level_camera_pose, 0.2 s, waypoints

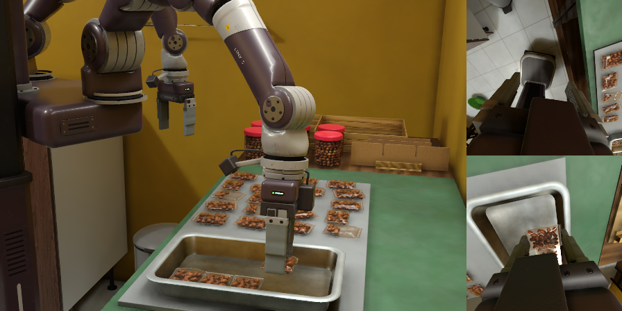R 71 375 806, -4 99 -13, -24 -13 -96, 65. L -148 329 1506, 0 100 0, 70 0 -71, 94. Base. Camera 1248, 0 26 97, 100 -1 0
R518594452496599487476487404065 L463582626500600500570500429094 B500500500

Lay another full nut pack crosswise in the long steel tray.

R518596451496599487476487404057
